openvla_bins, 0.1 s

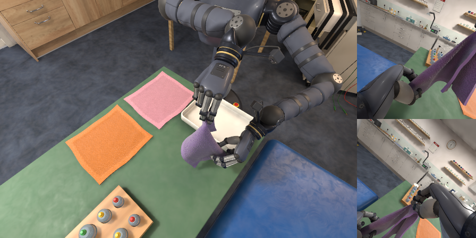R 79 -7 469, -19 79 59, -46 46 -76, 0, tips 18 50 121, 24 56 126, 6 54 125, -10 43 56, -22 42 51. L 123 115 617, -84 23 49, 9 -83 55, 13, tips 16 -37 122, 23 -64 124, 6 -65 124, -10 -40 58, -21 -41 53. Base. Camera 679, 0 -56 -83

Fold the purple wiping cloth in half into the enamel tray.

128 128 128 128 128 128 0 128 128 128 128 128 128 128 128 128 128 128 128 128 128 128 128 128 128 128 128 128 14 128 128 128 128 128 128 128 128 128 128 128 127 128 128 128 128 128 128
